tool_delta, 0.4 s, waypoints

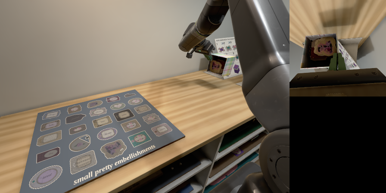R 392 217 854, 66 67 35, -47 0 88, 2. Base. Camera 403, -1 49 87, 100 1 0

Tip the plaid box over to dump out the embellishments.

R536500469500479500498 B500500500
